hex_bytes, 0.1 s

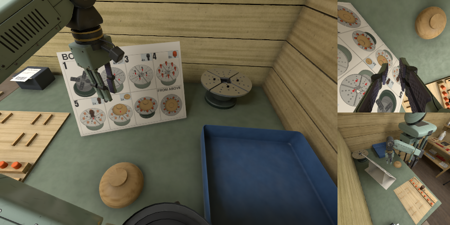R -182 279 372, 0 100 0, -44 0 -90, 24. Base. Head -2 45. Camera 1331, 0 71 71, 100 0 0

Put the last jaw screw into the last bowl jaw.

7078FD7EA8117F177CCC6800800800800800
